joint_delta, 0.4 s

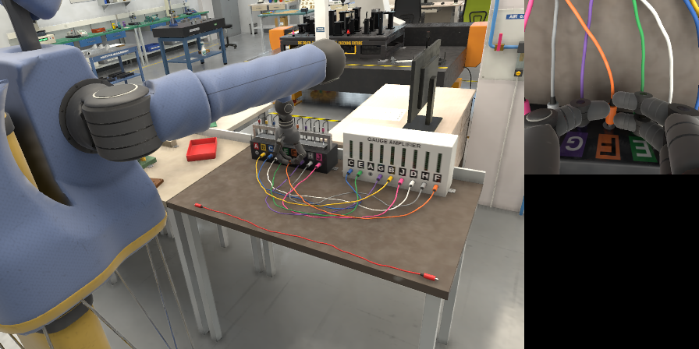R joints 92 21 -112 79 -66 2 55, 897 -85 42, 8 2 -100, -7 100 1, 3, tips 0 -14 160, 15 10 160, -15 13 161. Torso joints 788. Base. Camera -346 -898 779, 70 55 -47, 57 -81 -10

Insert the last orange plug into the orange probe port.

R495493498477508498487497t500525481i500481488m500477486 B500500500
